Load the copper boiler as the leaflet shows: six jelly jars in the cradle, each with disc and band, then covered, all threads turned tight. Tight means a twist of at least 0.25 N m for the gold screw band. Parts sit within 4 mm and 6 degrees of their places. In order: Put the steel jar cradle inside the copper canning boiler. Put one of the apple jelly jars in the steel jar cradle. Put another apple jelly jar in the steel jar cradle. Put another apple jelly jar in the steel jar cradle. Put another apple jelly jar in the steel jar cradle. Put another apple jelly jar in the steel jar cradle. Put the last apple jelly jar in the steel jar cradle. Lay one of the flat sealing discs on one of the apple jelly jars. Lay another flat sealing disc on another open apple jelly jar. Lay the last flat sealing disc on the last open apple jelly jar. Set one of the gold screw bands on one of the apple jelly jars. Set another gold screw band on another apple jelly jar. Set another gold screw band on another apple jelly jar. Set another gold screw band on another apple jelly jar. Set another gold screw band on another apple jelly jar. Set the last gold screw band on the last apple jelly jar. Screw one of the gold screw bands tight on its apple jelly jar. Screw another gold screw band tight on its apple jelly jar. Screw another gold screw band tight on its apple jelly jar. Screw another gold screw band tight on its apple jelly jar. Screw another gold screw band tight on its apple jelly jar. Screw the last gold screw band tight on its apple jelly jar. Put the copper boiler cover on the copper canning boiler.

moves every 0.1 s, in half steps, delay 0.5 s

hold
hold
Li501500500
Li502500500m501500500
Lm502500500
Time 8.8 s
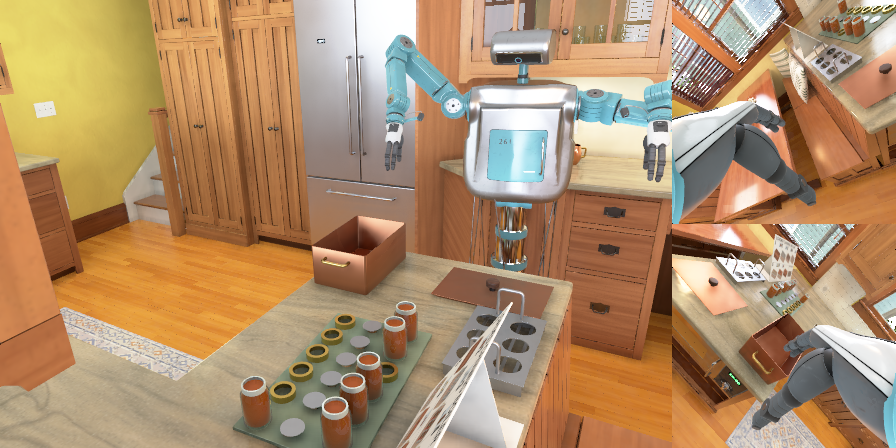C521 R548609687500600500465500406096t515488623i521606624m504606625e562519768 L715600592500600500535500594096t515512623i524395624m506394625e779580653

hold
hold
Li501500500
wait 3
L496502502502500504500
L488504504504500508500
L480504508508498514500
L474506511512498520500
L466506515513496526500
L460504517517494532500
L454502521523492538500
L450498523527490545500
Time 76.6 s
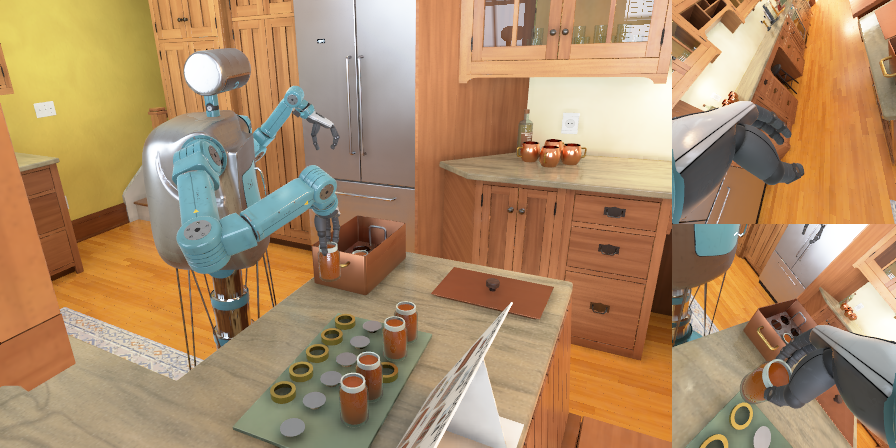C521 R491627552499600499528501596039t515518625i525572626m505572625e431599491 L485602737500600500401500485044t515482624i524424625m506424626e410603747

R502494612502524498500e568532591
R502494608502524500500e562528599
R502492602500522500500
R502492584500516498500
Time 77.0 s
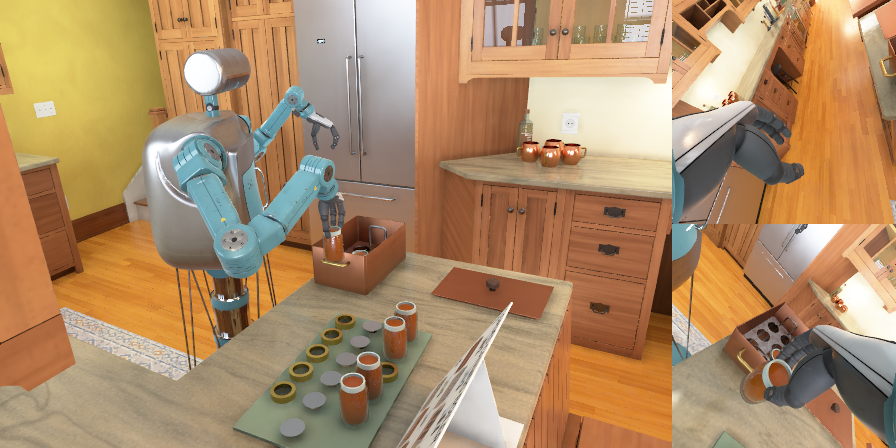C521 R493625575499600500541500591039t515518625i525572626m505572625e446608502 L484602737500600500401500485044t515482624i524424625m506424626e410604747

R501496562502512498500
R501496532
R500498510
R500498500500500500500
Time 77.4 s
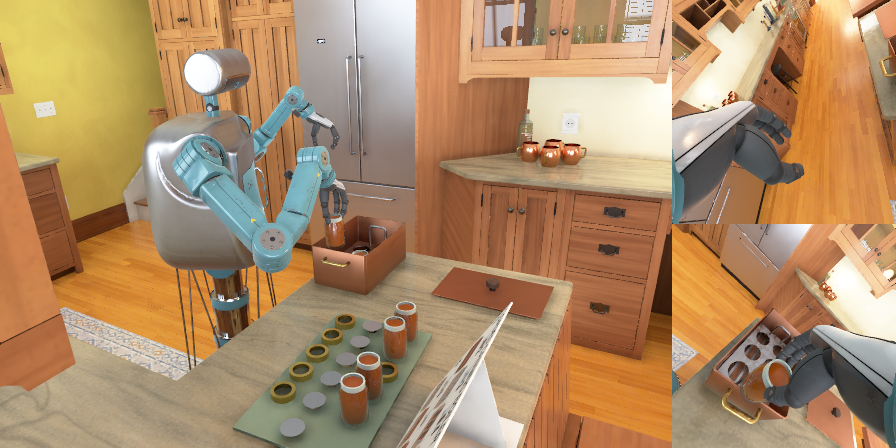C521 R494624601499600500557501582039t515518625i525572626m505572625e464615526 L484602737500600500401500485044t515482624i524424625m506424626e410603747

hold
hold
R498522500
R498548498
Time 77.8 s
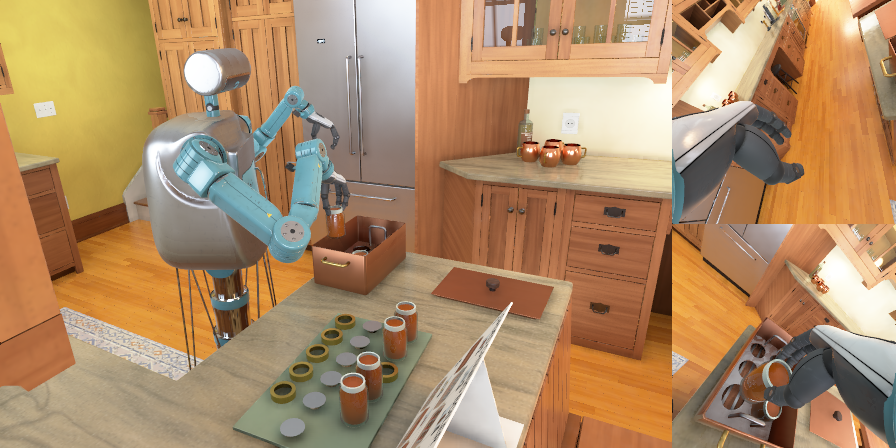C521 R494623612500600500563500578039t515518625i525572626m505572625e468615534 L484602737500600500401500485044t515482624i524424625m506424626e410604747

R498574498
R500586498
R500590498
R500582498
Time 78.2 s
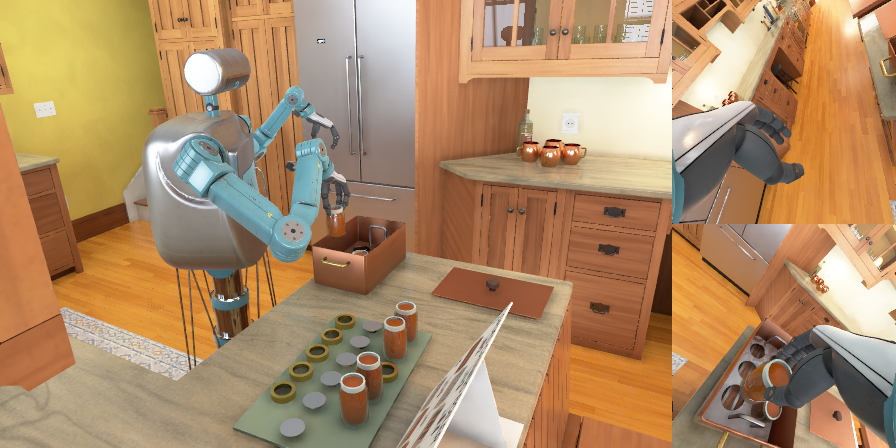C521 R494623612500600500563500578039t515518625i525572626m505572625e468615534 L484602737500600500401500485044t515482624i524424625m506424626e410604747

R498566500500500500500
R498552500
R500542500
R500534500
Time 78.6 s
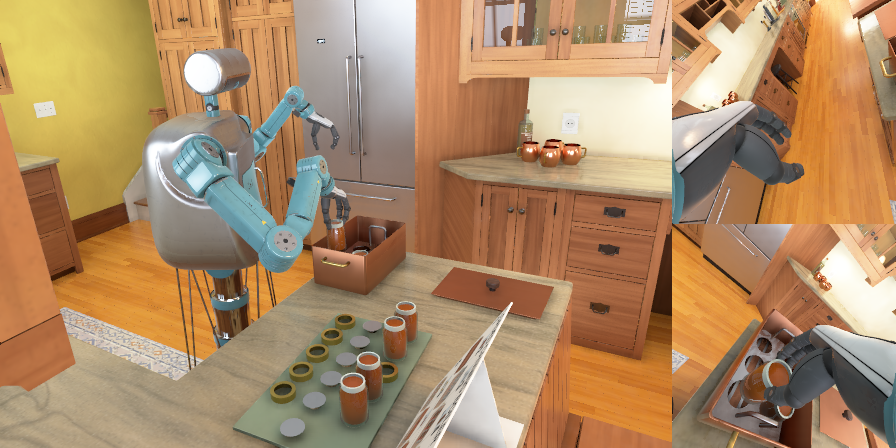C521 R494637612500600500563500578039t515518625i525572626m505572625e461622531 L484602737500600500401500485044t515482624i524424625m506424626e410604747

R500520500t502535489i497482495m501483494
hold
hold
R500500500t501527493i498487497m500487496
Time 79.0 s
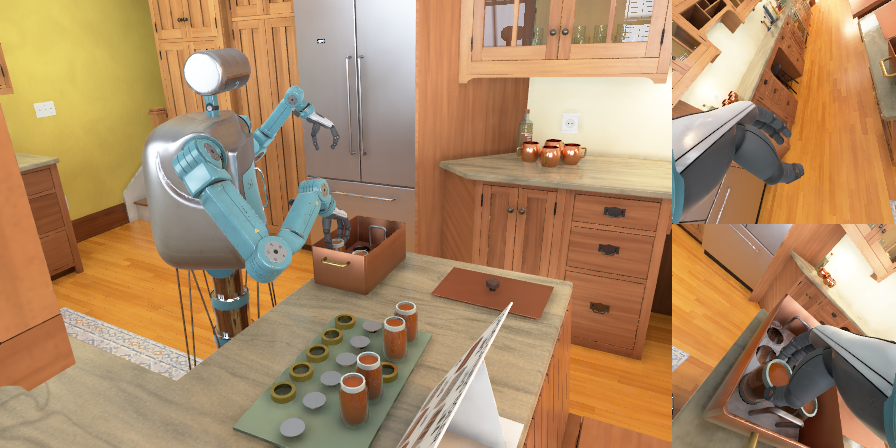C521 R494652612500600500563500578039t515518625i525572626m505572625e454626529 L484602737500600500401500485044t515482624i524424625m506424626e410604747

Rt500509499i499495499m500495499
Rt500499500i500501500m499500500
Rt500499500i500501500m499501500
Rt500499500i500502500m500502500
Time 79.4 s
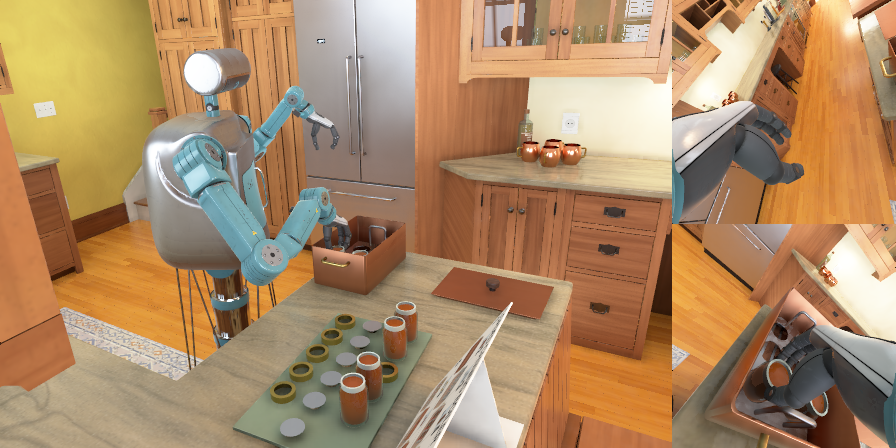C521 R494657612500600500563500578040t515518624i524572626m507573625e452628529 L484602737500600500401500485044t515482624i524424625m506424626e410604747

Rt500499500i500502500m500502500
Rt500496500i500506500m500505500
Rt500494500i500508500m500508500
Rt500496500i499506500m500506500
Rt500499500
R500496500
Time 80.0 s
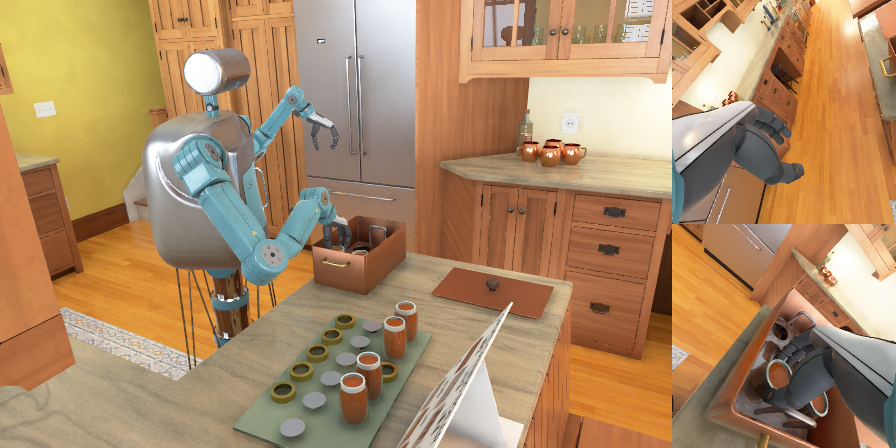C521 R494657612500600500563500578045t515515625i524575626m506575626e452628529 L484602737500600500401500485044t515482624i524424625m506424626e410604747

R500476500
R502450496
R508426484500502500500
R515416468500504500500t500498500i500502500m500503500
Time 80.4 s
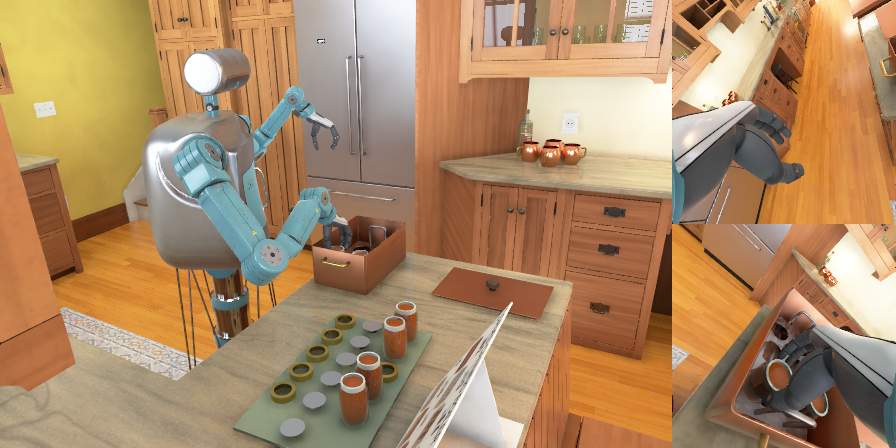C521 R494657612500600500563500578057t515510625i524582626m506582626e452628529 L484602737500600500401500485044t515482624i524424625m506424626e410604747

R529428445500508500500
R541454423500510500500
R548480407500512502500
R550496403500512502500
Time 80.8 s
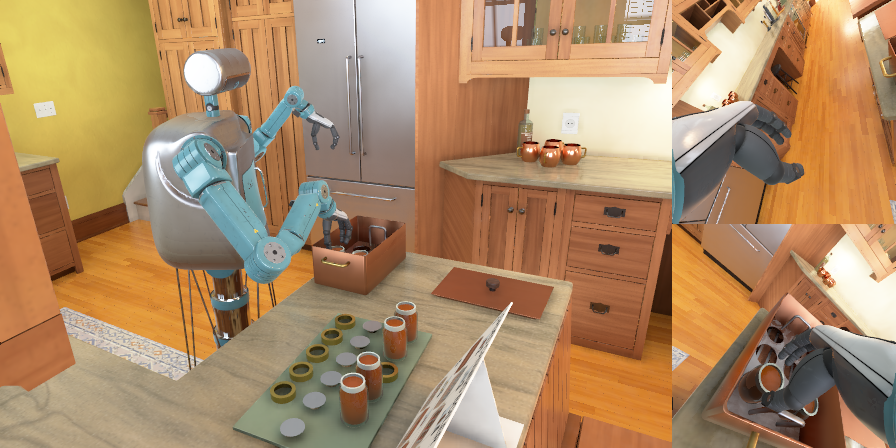C521 R494650611500600500563500578057t515511625i523583626m506582626e454626529 L484602737500600500401500485044t515482624i524424625m506424626e410604747

R550504403500512500500
R550506403498514500500
R550506401498514500500
R550506401500512500500
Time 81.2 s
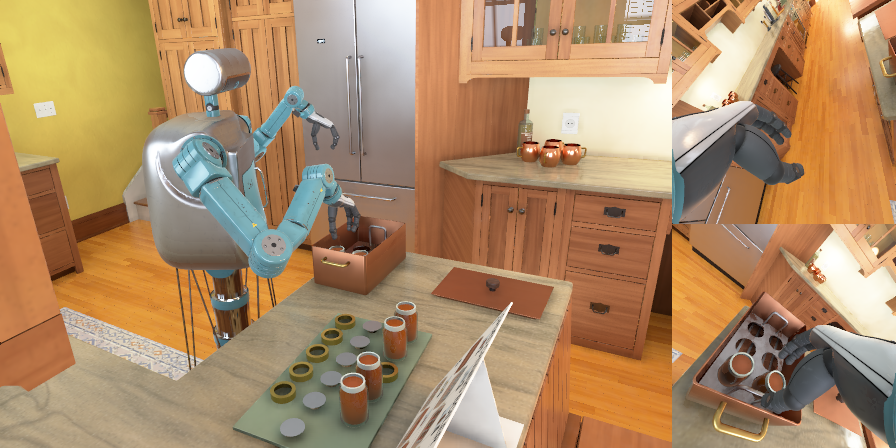C521 R501637598500600500568500574061t515509625i524584626m506585626e457619522 L484602737500600500401500485044t515482624i524424625m506424626e410604747

R546506401500512498500
R542506399500514498500
R536506397500514500500
R528506395500514500500
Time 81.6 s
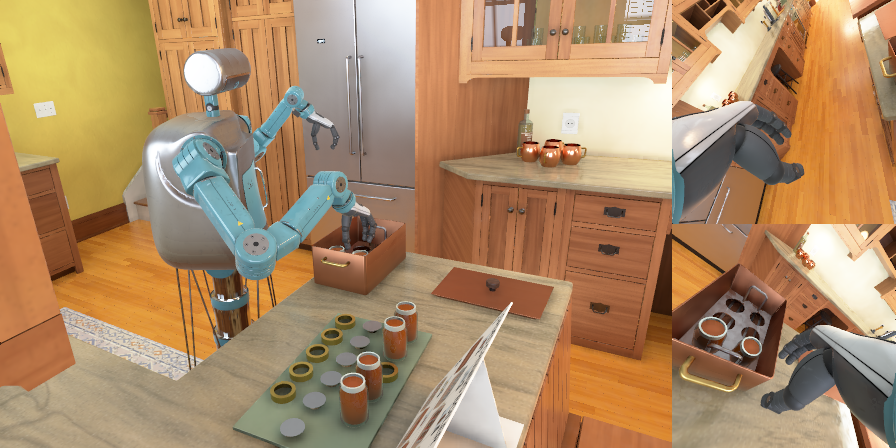C521 R511638578499600500574501567061t515509625i523584626m506585626e451614510 L484602737500600500401500485044t515482624i524424625m506424626e410604747

R522506392498514500500
R516506392498514500500
R508506392500514500500
R502506392500514500500
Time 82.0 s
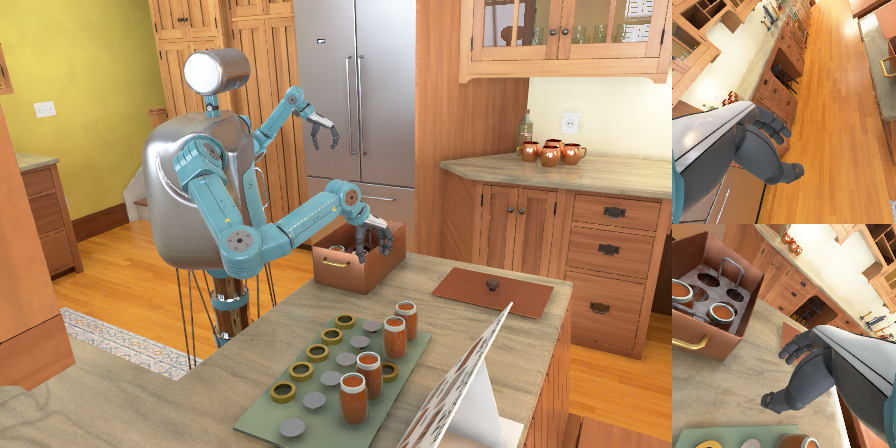C521 R521639554500600500581500559061t515509625i523584626m506585626e444607501 L484602737500600500401500485044t515482624i524424625m506424626e410604747

R496506392500514498500
R490506392498514498500
R482506392498514500500
R476508394500514500500
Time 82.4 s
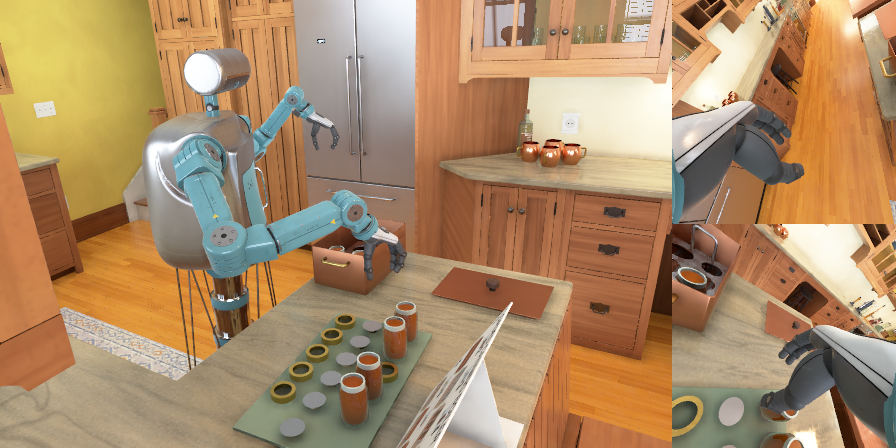C521 R524641534499600500586500552061t515509625i523584626m506585626e439604496 L484602737500600500401500485044t515482624i524424625m506424626e410604747

R470506395500514500500
R466506395498512500500
R464506397498512500500
R462506397500514502500
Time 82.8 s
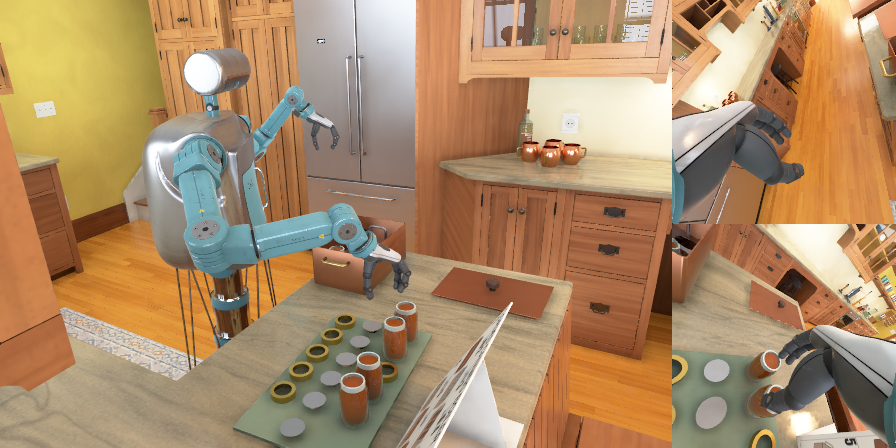C521 R523642511500600500590500543061t515509625i524584626m506585626e432598491 L484602737500600500401500485044t515482624i524424625m506424626e410604747

R462506397500514502500
R462506397500512500500
R464506401500512500500
R466506407498512500500
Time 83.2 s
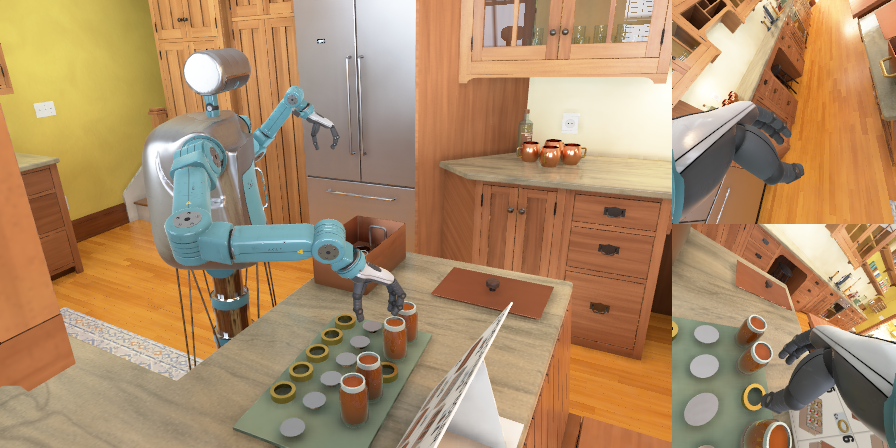C521 R516643489501600500594500534061t515509625i523584626m506585626e425592487 L484602737500600500401500485044t515482624i524424625m506424626e410604747

R473504427498510500500
R481502448
R491502474500502502500
hold
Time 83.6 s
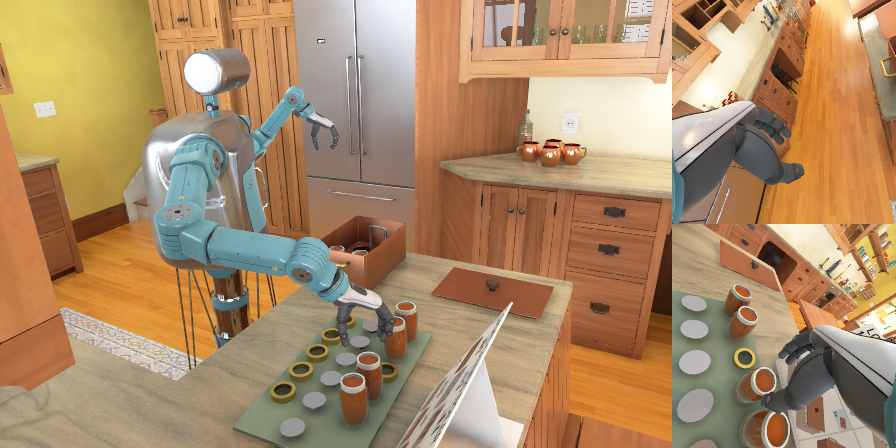C521 R508644467500600501597500525061t515509625i524584626m506585626e420588485 L484602737500600500401500485044t515482624i524424625m506424626e410604747

R500500500
hold
R500500500
R500510500
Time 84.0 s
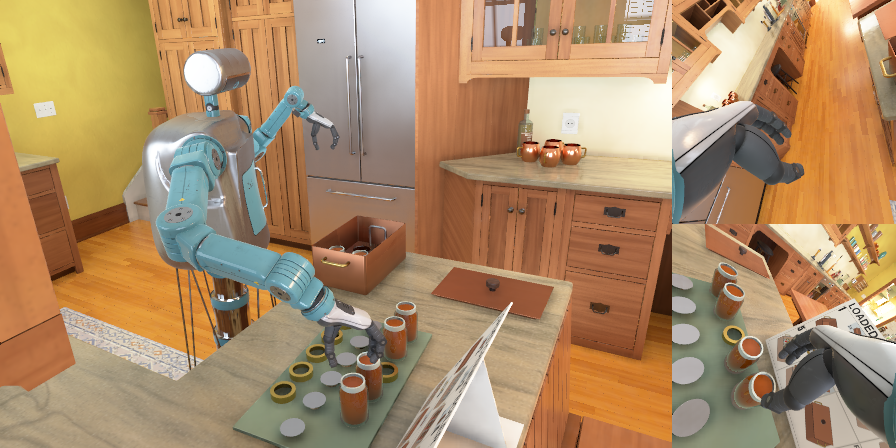C521 R503645453501600500598499520061t515509625i523584626m506585626e421589486 L484602737500600500401500485044t515482624i524424625m506424626e410604747

R502526498498502500500
R500540498
R500544498
R500542500
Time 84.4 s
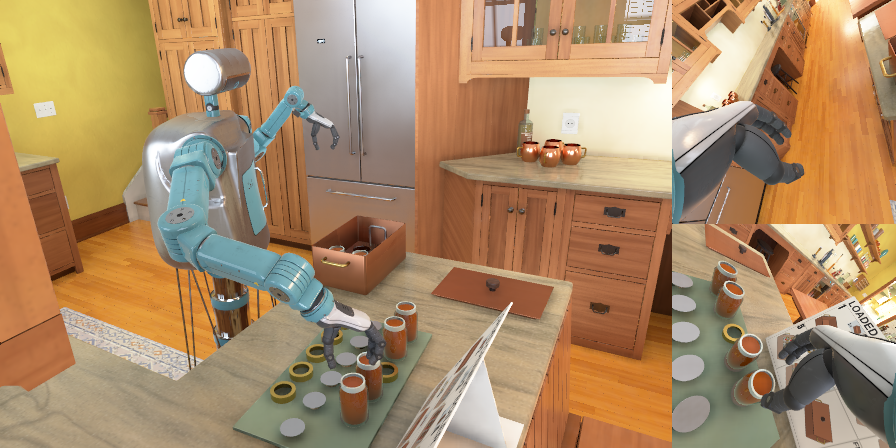C521 R503645453500600500598500520061t515509625i524584626m506585626e422589486 L484602737500600500401500485044t515482624i524424625m506424626e410604747

R500536500
R500526500
R500514500
hold
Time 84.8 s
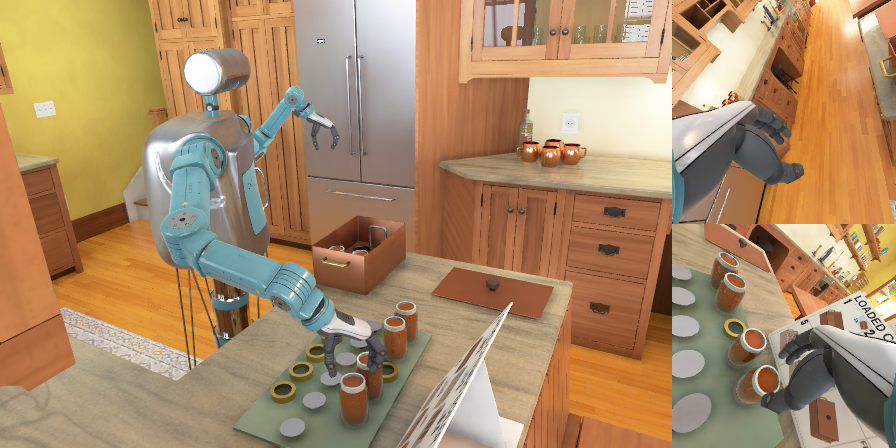C521 R503652453500600500598500519061t515509625i523584626m506585626e423593487 L484602737500600500401500485044t515482624i524424625m506424626e410604747

hold
Rt500504500i500496500m500495500
hold
Rt500504500i500496500m500494500
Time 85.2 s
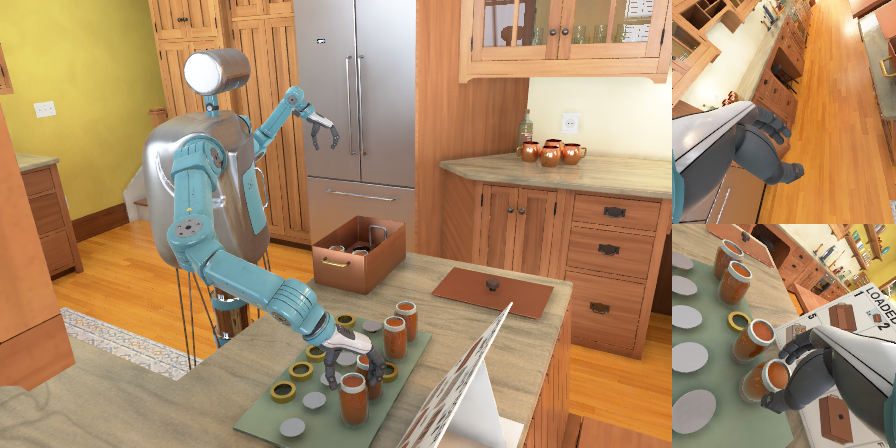C521 R503658453500600500598500519061t515509625i523584626m506585626e425596488 L484602737500600500401500485044t515482624i524424625m506424626e410604747

Rt500504500i500495500m500494500
Ri500495500m500494500
Rt500504500i500495500m500494500
Rt500504500i500494500m500494500
Rt500504500i500494500m500499499
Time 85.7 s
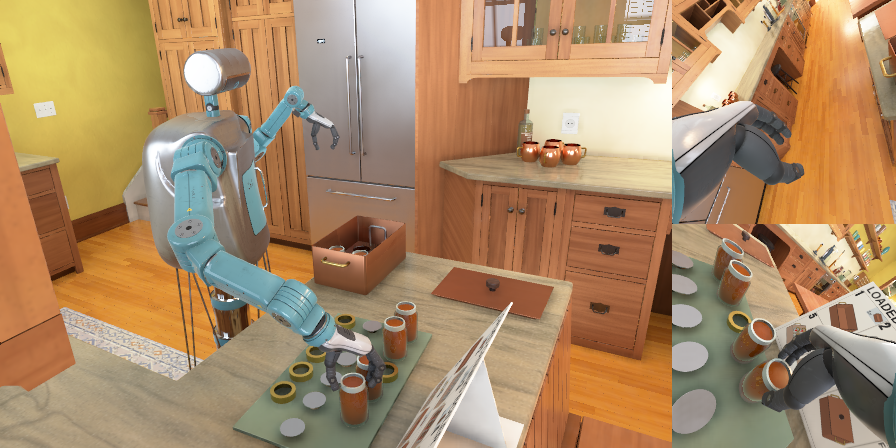C521 R503658453500600499598500519054t515512625i523581626m506581626e425597489 L484602737500600500401500485044t515482624i524424625m506424626e410604747

Rt500506499i500497499m500496498
Rt501519496i499492498m500490496
Rt503531492i498486497m500484495
Rt503533490i498483496m499483494
Rt503534490i498482496m499481494
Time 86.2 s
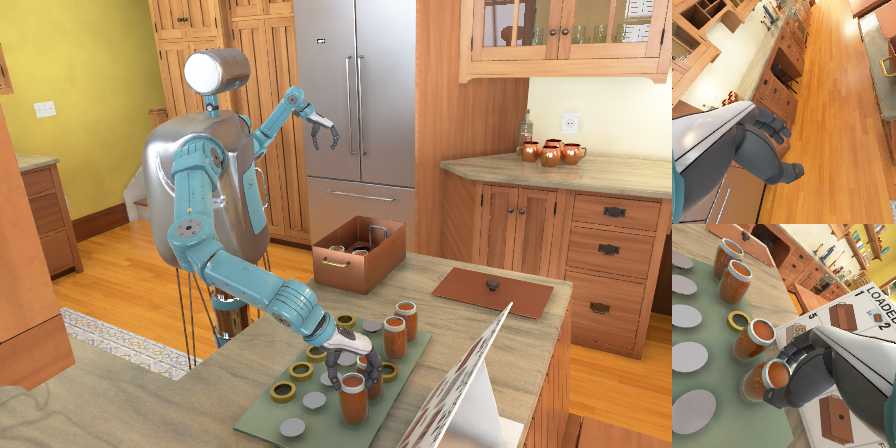C521 R503658453500600499598500519043t515516625i524574626m506574626e425597489 L484602737500600500401500485044t515482624i524424625m506424626e410604747

Rt502527493i499485497m500485496
Rt502523494i499487497m500486496
Rt502524494m500487496
hold
R500494500
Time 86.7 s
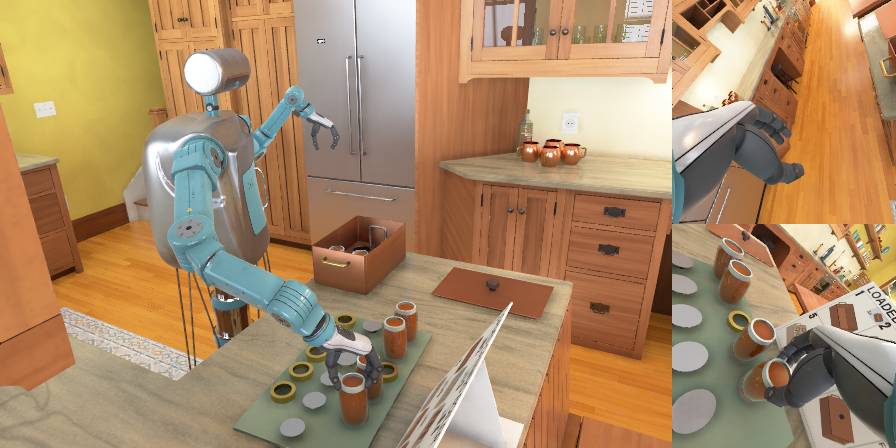C521 R503658453500600500598500519040t515519624i524574625m506573625e425597489 L484602737500600500401500485044t515482624i524424625m506424626e410604747

R500472500e490478492
R500444502t502526494i498487497m500486496e482460484
R500414510500496498500t502530492i498485496m500484495
R502394520500490500500t503533490i498483496m500483494
R505390538500482500500t503534490m499482494
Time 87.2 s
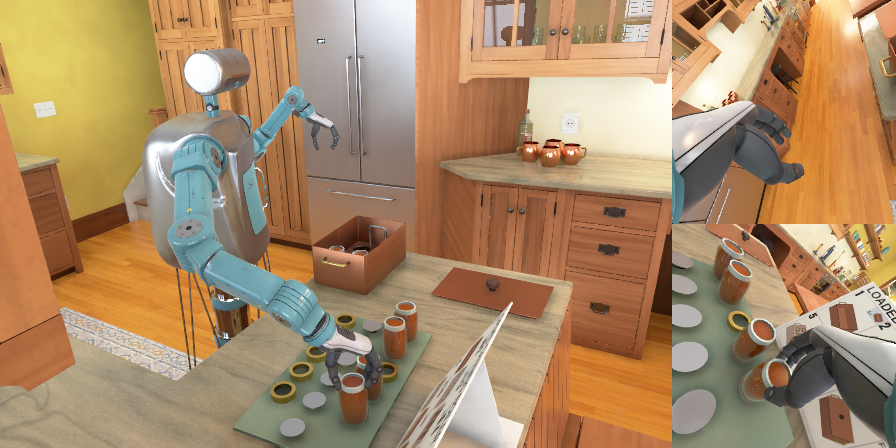C521 R503658453500600500598500519040t515518624i524573625m506573625e425597489 L484602737500600500401500485044t515482624i524424625m506424626e410604747

R507402556502474500500
R507428570502466500500
R509450576500462500500
R508470580500460500500
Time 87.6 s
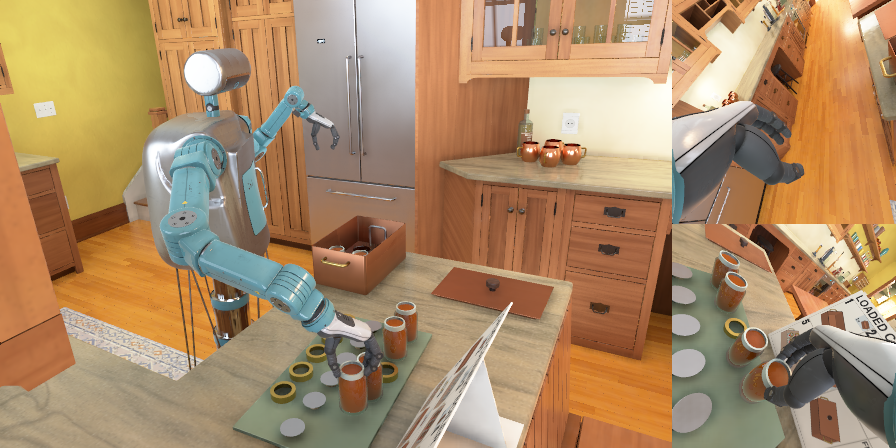C521 R503648453500600499598500519040t515518624i524573625m506572626e422590486 L485602737500600500401500485044t515482624i524424625m506424626e410604747

R508480580502460500500
R508486580502460500500
R508486582502460500500
R508486582502460500500
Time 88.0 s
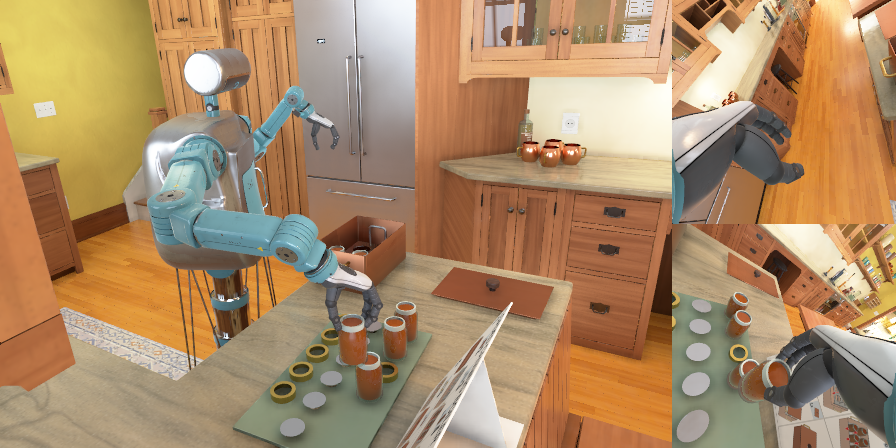C521 R504628464500600499593500537039t515518624i525572625m505572626e419579484 L484602737500600500401500485044t515482624i524424625m506424626e410604747

R508486582502460500500
R508488586500460500500
R510488594500460500500
R512488604500464500500
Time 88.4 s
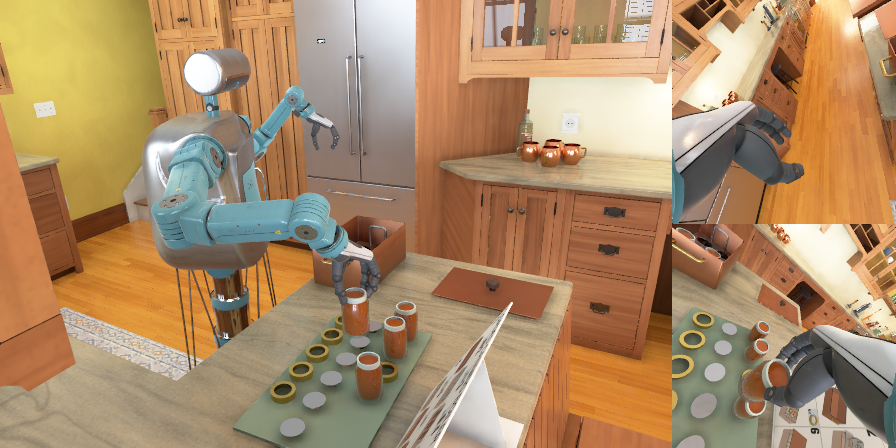C521 R506623481500600499579500562039t515518624i525572625m505572626e422582484 L484602737500600500401500485044t515482624i524424625m506424626e410604747

R512488612502468500500
R512490614502474500500
R512492614502480500500
R512494614500488500500
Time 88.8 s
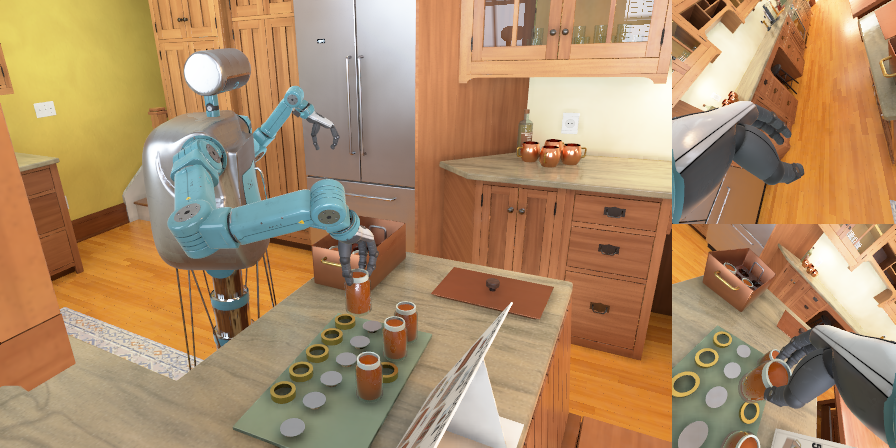C521 R508621498500600500558500582039t515518624i525572625m505572626e429589487 L484602737500600500401500485044t515482624i524424625m506424626e410604747

R514494616500494500500
R514496616502500500500t503535489i497483495m501483494e545516535
R512498616502504500500
R512500614502510500500
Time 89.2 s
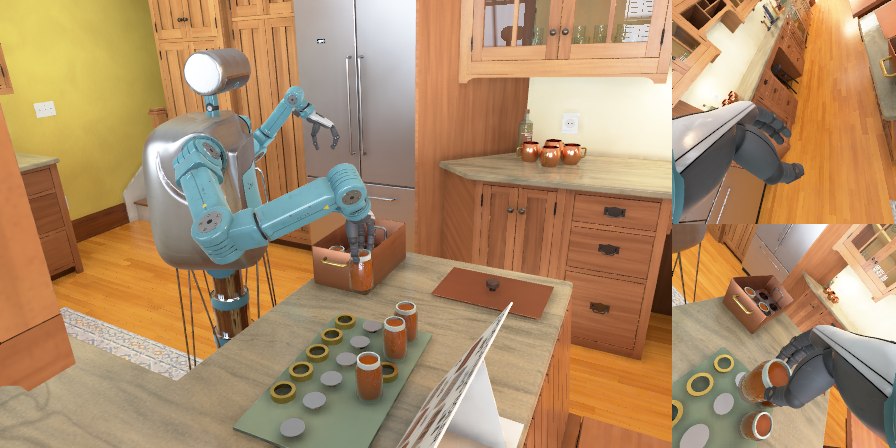C521 R511619521500600500537500593039t515518624i525572625m505572626e439594492 L485602737500600500401500485044t515482624i524424625m506424626e410604747

R512502614502514500500
R512504614502520500500
R512504614500524500500
R512506614500528498500
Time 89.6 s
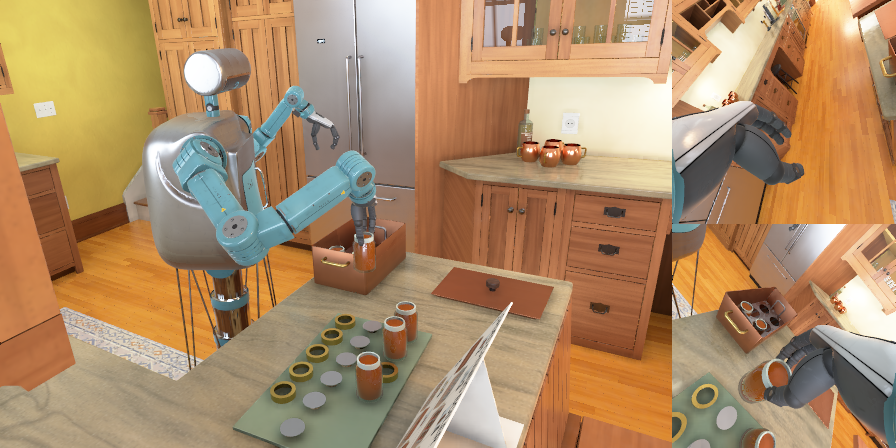C521 R514618545500600499531501595039t515518624i524572625m506572626e449599499 L485602737500600500401500485044t515482624i524424625m506424626e410603747

R512506614502532498500
R512508614502534500500
R512508614500536500500
R512508612500538498500
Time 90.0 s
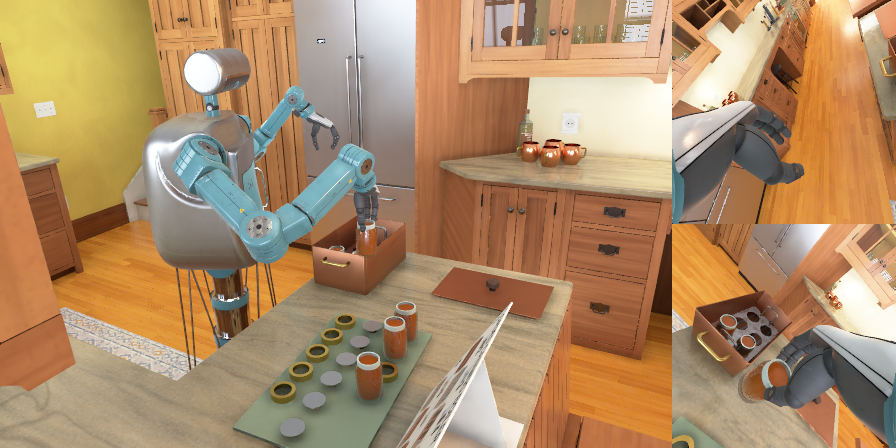C521 R517619569500600500541501591040t515518625i524572625m507572626e459603509 L485602737500600500401500485044t515482624i524424625m506424626e410604747

R512508606500536498500
R508506584500530500500
R507504558502522500500
R503502528
